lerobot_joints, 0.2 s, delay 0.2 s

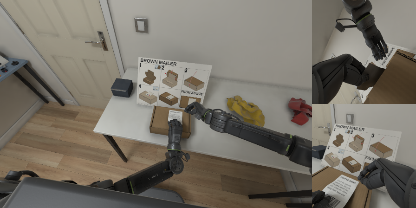R joints 54 50 -88 104 8 -28 107, 531 -100 124, 14 57 -81, 99 -2 16, 0, tips 11 41 101, 21 41 104, 2 42 106, -11 55 102, -23 43 92. L joints 4 0 -58 78 -107 -64 94, 464 -42 107, 90 20 -39, -42 18 -89, 0, tips 13 -36 103, 17 -45 105, 3 -44 105, -10 -39 101, -23 -41 92. Torso joints 820. Base. Head 8 52. Camera 127 8 683, 61 9 -79, 14 -99 0
{"right_j1.pos": 53.9, "right_j2.pos": 49.9, "right_j3.pos": -88.0, "right_j4.pos": 104.4, "right_j5.pos": 7.5, "right_j6.pos": -28.5, "right_j7.pos": 107.3, "right_grip.pos": 0, "right_thumb_x.pos": 11.3, "right_thumb_y.pos": 41.2, "right_thumb_z.pos": 101.2, "right_index_x.pos": 20.6, "right_index_y.pos": 40.6, "right_index_z.pos": 103.9, "right_middle_x.pos": 2.5, "right_middle_y.pos": 41.6, "right_middle_z.pos": 106.0, "right_ring_x.pos": -10.5, "right_ring_y.pos": 55.1, "right_ring_z.pos": 101.7, "right_little_x.pos": -23.0, "right_little_y.pos": 43.5, "right_little_z.pos": 91.8, "left_j1.pos": 3.9, "left_j2.pos": 0.4, "left_j3.pos": -57.6, "left_j4.pos": 77.7, "left_j5.pos": -106.8, "left_j6.pos": -63.9, "left_j7.pos": 94.4, "left_grip.pos": 0, "left_thumb_x.pos": 13.1, "left_thumb_y.pos": -35.9, "left_thumb_z.pos": 103.3, "left_index_x.pos": 17.4, "left_index_y.pos": -44.6, "left_index_z.pos": 105.0, "left_middle_x.pos": 3.0, "left_middle_y.pos": -43.6, "left_middle_z.pos": 105.5, "left_ring_x.pos": -10.2, "left_ring_y.pos": -39.1, "left_ring_z.pos": 101.1, "left_little_x.pos": -22.6, "left_little_y.pos": -40.6, "left_little_z.pos": 91.9, "t1.pos": 820.0, "forward.pos": 0.0, "left.pos": 0.0, "turn_left.pos": 0.0, "pan.pos": 8.1, "tilt.pos": 52.0}

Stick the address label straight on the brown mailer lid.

{"right_j1.pos": 58.4, "right_j2.pos": 40.3, "right_j3.pos": -91.6, "right_j4.pos": 103.7, "right_j5.pos": 18.1, "right_j6.pos": -38.0, "right_j7.pos": 106.7, "right_grip.pos": 0, "right_thumb_x.pos": 7.6, "right_thumb_y.pos": 39.1, "right_thumb_z.pos": 102.4, "right_index_x.pos": 20.5, "right_index_y.pos": 40.6, "right_index_z.pos": 103.9, "right_middle_x.pos": 3.0, "right_middle_y.pos": 41.2, "right_middle_z.pos": 104.9, "right_ring_x.pos": -10.5, "right_ring_y.pos": 55.1, "right_ring_z.pos": 101.6, "right_little_x.pos": -22.9, "right_little_y.pos": 43.0, "right_little_z.pos": 91.5, "left_j1.pos": 2.8, "left_j2.pos": -1.6, "left_j3.pos": -54.9, "left_j4.pos": 78.8, "left_j5.pos": -101.9, "left_j6.pos": -61.5, "left_j7.pos": 88.6, "left_grip.pos": 0, "left_thumb_x.pos": 13.3, "left_thumb_y.pos": -45.4, "left_thumb_z.pos": 99.4, "left_index_x.pos": 16.9, "left_index_y.pos": -36.2, "left_index_z.pos": 101.4, "left_middle_x.pos": 3.2, "left_middle_y.pos": -40.0, "left_middle_z.pos": 103.7, "left_ring_x.pos": -10.1, "left_ring_y.pos": -38.9, "left_ring_z.pos": 101.0, "left_little_x.pos": -22.6, "left_little_y.pos": -40.5, "left_little_z.pos": 91.9, "t1.pos": 820.0, "forward.pos": -0.1, "left.pos": 0.0, "turn_left.pos": 0.0, "pan.pos": 8.1, "tilt.pos": 52.0}
